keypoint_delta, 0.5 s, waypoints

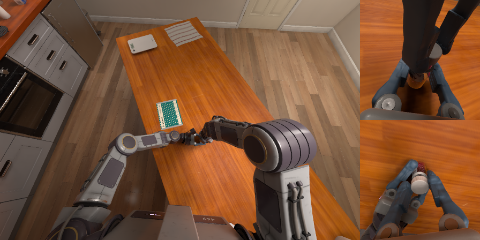R 134 652 145, 0 100 -1, 75 0 -66, 24. L 135 698 145, 96 29 -2, -3 0 -100, 22. Base. Camera 728, 0 93 36, 100 0 0

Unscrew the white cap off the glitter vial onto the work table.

R520480500517500484483500516 L500499500499502511498502492 B500500500
